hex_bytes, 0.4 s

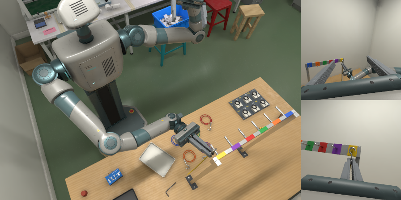R 250 844 217, 58 -34 -74, -78 0 -62, 7. L 163 551 713, -3 7 -100, -97 -22 2, 128. Camera 1374, -1 87 50, 100 1 0

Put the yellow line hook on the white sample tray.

8B97D46A28027E77FAFFF800800801800800800000
